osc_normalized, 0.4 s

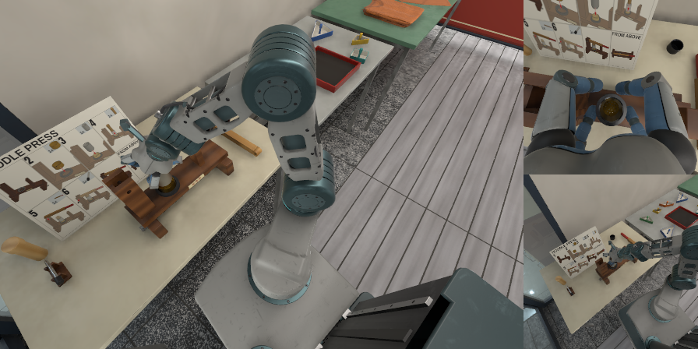R 530 92 216, 59 20 -78, -30 -85 -44, 61, tips 0 -31 153, 24 0 151, 0 49 157, -47 0 157. Base. Camera -8 116 791, 41 -36 -83, -66 -75 0

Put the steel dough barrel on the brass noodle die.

[0.000, 0.002, -0.005, 0.001, -0.004, -0.003, 0.43, 0.000, 0.000, 0.000, 0.000, 0.000, 0.000, 0.000, 0.000, 0.000, 0.000, 0.000, 0.000, 0.000, 0.000, 0.000]
